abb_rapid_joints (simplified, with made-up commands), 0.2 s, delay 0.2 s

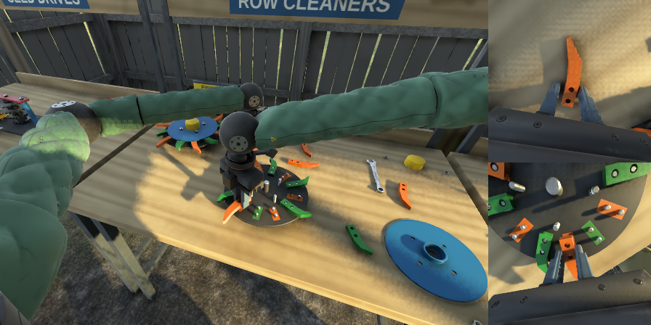R joints 101 12 -102 118 -85 77 -45, 520 162 61, -1 -1 -100, -50 -87 1, 19. L joints 82 45 -86 97 84 -89 2, 825 236 12, 0 0 -100, -76 -65 0, 32. Torso joints 594. Base. Camera 145 30 514, 74 24 -63, 31 -95 0
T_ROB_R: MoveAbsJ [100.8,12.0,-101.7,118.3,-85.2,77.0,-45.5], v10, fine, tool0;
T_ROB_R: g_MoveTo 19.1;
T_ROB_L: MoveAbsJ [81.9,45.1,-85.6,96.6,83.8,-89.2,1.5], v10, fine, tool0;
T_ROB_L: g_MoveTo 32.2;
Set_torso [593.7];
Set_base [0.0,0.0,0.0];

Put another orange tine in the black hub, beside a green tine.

T_ROB_R: MoveAbsJ [101.3,12.3,-101.0,118.8,-84.7,77.4,-45.2], v20, fine, tool0;
T_ROB_R: g_MoveTo 0.0;
T_ROB_L: MoveAbsJ [82.0,45.2,-85.6,96.9,83.8,-89.3,1.7], v20, fine, tool0;
